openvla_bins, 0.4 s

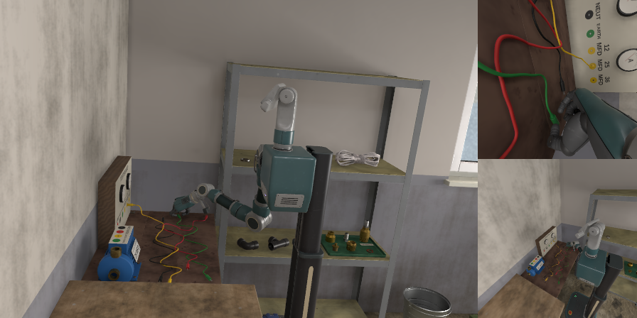R -312 294 2181, -29 62 73, -91 5 -41, 12, tips 17 28 107, 17 67 108, 6 43 74, -10 41 66, -22 39 60. Base. Camera 851, 8 -97 -24

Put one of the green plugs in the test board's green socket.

127 136 130 127 128 128 32 128 128 128 128 128 128 128 128 128 128 128 128 128 128 128 128 128 128
